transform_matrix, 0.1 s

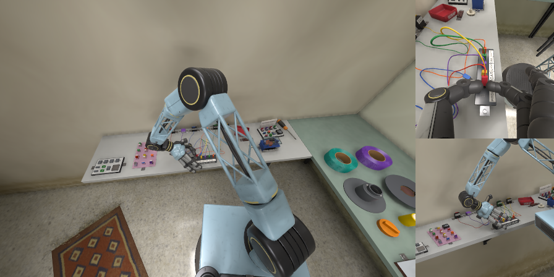R 499 316 62, 11 -75 -65, -99 -17 2, 5, tips 0 -16 158, 30 94 176, 0 12 161, -30 94 176. Camera 16 208 832, 64 4 -77, 6 -100 0
matrix: 0.129 -0.985 0.112 0.499 -0.640 -0.169 -0.749 0.316 0.757 0.025 -0.653 0.062; gripper: 0.005; thumb: 0.000 -0.016 0.158; index: 0.030 0.094 0.176; middle: 0.000 0.012 0.161; ring: -0.030 0.094 0.176

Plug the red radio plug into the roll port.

matrix: 0.160 -0.984 0.081 0.498 -0.749 -0.174 -0.640 0.321 0.643 0.042 -0.765 0.063; gripper: 0.000; thumb: 0.000 -0.008 0.153; index: 0.030 0.095 0.176; middle: 0.000 -0.002 0.153; ring: -0.030 0.095 0.177
